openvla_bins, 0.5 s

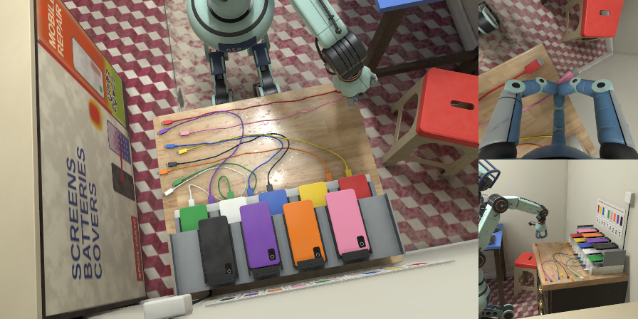R 323 -187 1073, 38 17 91, 68 61 -40, 1, tips 0 -8 132, 7 4 129, -7 5 132. Base. Camera 1054, -7 -28 -96

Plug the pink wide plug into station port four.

93 141 84 131 151 189 0 128 128 128 128 128 128 128 128 128 128 128 128
